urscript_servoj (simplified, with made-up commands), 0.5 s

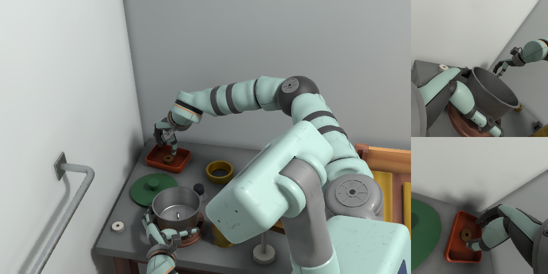R joints 102 74 -107 69 -108 45 -143, 687 -452 55, 0 0 -100, 94 -34 0, 39, tips 13 13 105, 17 65 105, 3 64 105. L joints 62 7 -57 77 2 -20 135, 530 -246 48, -8 -98 -17, -100 8 0, 81, tips 13 25 95, 18 -103 95, 3 -104 96. Torso joints 145. Base. Camera -81 553 1072, 42 -66 -62, -86 -50 -5
right: servoj([1.7771, 1.2911, -1.8627, 1.2081, -1.8856, 0.7773, -2.4993])
right: rq_move(132)
right: set_thumb([0.013, 0.013, 0.105])
right: set_index([0.017, 0.065, 0.105])
right: set_middle([0.003, 0.064, 0.105])
left: servoj([1.0857, 0.1230, -0.9953, 1.3490, 0.0428, -0.3550, 2.3496])
left: rq_move(0)
left: set_thumb([0.013, 0.025, 0.095])
left: set_index([0.018, -0.103, 0.095])
left: set_middle([0.003, -0.104, 0.096])
set_torso([0.145])
set_base([0.000, 0.000, 0.0000])

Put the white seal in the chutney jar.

right: servoj([1.9498, 1.2158, -1.9692, 1.4370, -2.1379, 0.9801, -2.0973])
right: rq_move(136)
right: set_thumb([0.013, 0.014, 0.105])
right: set_index([0.017, 0.064, 0.105])
left: servoj([1.0872, 0.1236, -0.9955, 1.3509, 0.0446, -0.3579, 2.3503])
left: set_thumb([0.013, 0.025, 0.094])
left: set_index([0.018, -0.104, 0.094])
set_base([0.000, 0.000, 0.0003])
